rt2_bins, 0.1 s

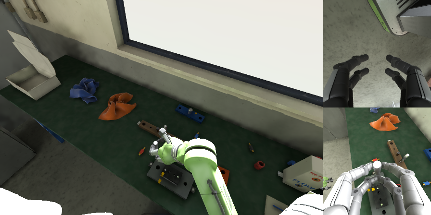R 376 15 1068, 45 46 -76, 71 -71 0, 13, tips 18 -14 145, 18 15 145, -18 5 146, -18 -4 146. L -23 365 574, -31 -1 -95, -60 -78 20, 39, tips 18 28 147, 18 -28 146, -18 -28 146, -18 28 147. Base. Head 0 50. Camera 108 1 1644, 64 0 -77, 0 -100 0

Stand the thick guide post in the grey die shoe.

0 123 126 112 128 128 129 255 128 128 128 128 128 128 128 128 128 128 128 128 128 128 128 128 128 128 174 128 128 128 128 128 128 128 128 128 128 128 128 128 128 128 128 128
